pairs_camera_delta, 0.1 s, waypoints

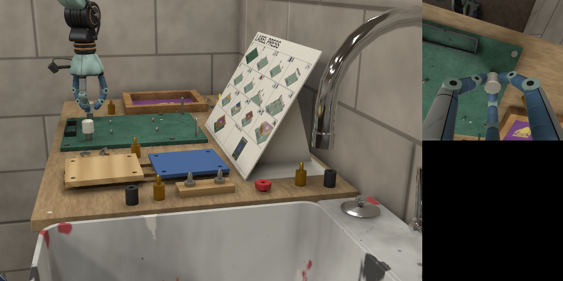R -348 -100 1404, -1 95 30, 5 -30 95, 22, tips 0 -19 146, 17 9 146, -16 10 146. Base. Camera 391, 1 -95 -30

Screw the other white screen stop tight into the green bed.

position x=+0 y=+0 z=+0 rotation rx=-0.3 ry=+40.9 rz=+13.0 grip=-14 thumb thumb_x=+0 thumb_y=+12 thumb_z=-5 index index_x=-15 index_y=-7 index_z=-8 middle middle_x=+14 middle_y=-10 middle_z=-8
